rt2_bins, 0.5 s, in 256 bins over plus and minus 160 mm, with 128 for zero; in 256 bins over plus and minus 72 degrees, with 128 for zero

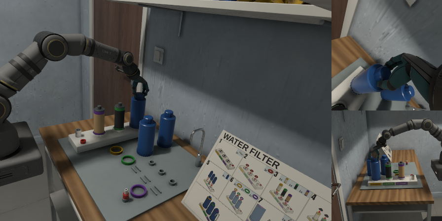R 664 91 223, -1 0 -100, 100 1 -1, 34, tips 11 15 104, 20 62 105, 5 61 105. Base. Camera 66 -805 608, 61 69 -39, 78 -62 12

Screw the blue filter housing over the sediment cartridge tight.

0 128 128 129 128 128 54 196 126 114 135 129 136 131 128 135 131 128 128 128
